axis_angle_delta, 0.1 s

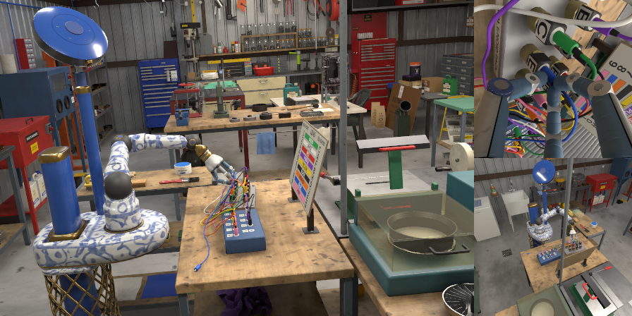R 507 303 1020, 65 -19 -74, 70 -22 68, 7, tips 0 -17 146, 7 5 143, -7 5 142. Base. Camera 471 -1662 1685, 3 96 -27, 100 -6 -7

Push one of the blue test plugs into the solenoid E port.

position: 0.3 -0.1 -0.9; rotation: 0.05 1.00 -0.08 0.8; gripper: 0.7; thumb: 0.0 0.0 0.0; index: -1.6 -0.9 -1.1; middle: 1.5 -0.8 -1.0
